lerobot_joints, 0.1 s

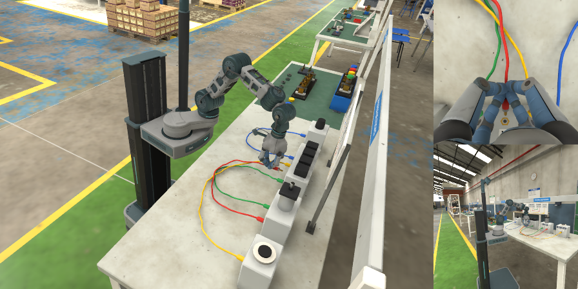R joints -61 67 26 91 2 64 -66, 549 91 73, -3 -1 -100, 54 84 -3, 0, tips 0 -7 154, 12 0 158, 0 12 157, -11 0 158. Torso joints 585. Base. Camera 919 -820 866, -47 65 -60, 77 64 8
{"j1.pos": -60.8, "j2.pos": 67.4, "j3.pos": 26.4, "j4.pos": 91.2, "j5.pos": 2.2, "j6.pos": 64.1, "j7.pos": -65.6, "grip.pos": 0, "thumb_x.pos": 0.0, "thumb_y.pos": -7.2, "thumb_z.pos": 153.7, "index_x.pos": 12.3, "index_y.pos": 0.0, "index_z.pos": 158.0, "middle_x.pos": 0.0, "middle_y.pos": 12.2, "middle_z.pos": 157.4, "ring_x.pos": -11.2, "ring_y.pos": 0.0, "ring_z.pos": 158.0, "t1.pos": 584.9, "forward.pos": 0.0, "left.pos": 0.0, "turn_left.pos": 0.0}

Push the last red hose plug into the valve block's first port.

{"j1.pos": -59.6, "j2.pos": 65.2, "j3.pos": 28.1, "j4.pos": 88.8, "j5.pos": 3.1, "j6.pos": 65.4, "j7.pos": -65.0, "grip.pos": 0, "thumb_x.pos": 0.0, "thumb_y.pos": 24.7, "thumb_z.pos": 125.5, "index_x.pos": -40.9, "index_y.pos": 0.0, "index_z.pos": 98.4, "middle_x.pos": 0.0, "middle_y.pos": -39.5, "middle_z.pos": 100.5, "ring_x.pos": 41.6, "ring_y.pos": 0.0, "ring_z.pos": 97.9, "t1.pos": 584.9, "forward.pos": 0.0, "left.pos": 0.0, "turn_left.pos": 0.0}
